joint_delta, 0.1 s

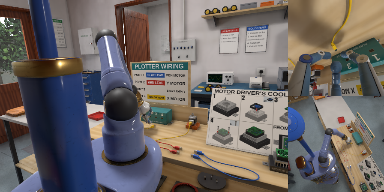R joints -50 45 -24 112 -59 11 69, 559 178 62, 52 -17 -84, 80 44 41, 27, tips 0 -22 140, 20 11 147, 18 -10 95. Torso joints 579. Base. Camera -386 -362 485, 83 51 -24, 51 -86 -6

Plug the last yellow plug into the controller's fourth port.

R488506476507480467503500t500500500i500499500m500500500 B500500500
